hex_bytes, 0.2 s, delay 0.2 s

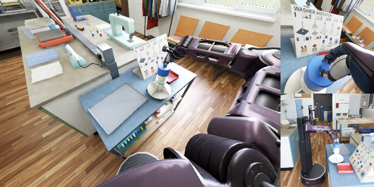R 159 357 519, -26 97 5, 22 0 98, 17, tips 13 24 104, 20 53 106, 5 54 105, -9 35 47, -18 35 43. Base. Head -22 51. Camera 1420, 0 78 62, 100 0 0

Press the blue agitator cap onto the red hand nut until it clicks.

7F880180A800800800F9E7F47FB8037FF7F37F3800800800800800800800800800800800800800800
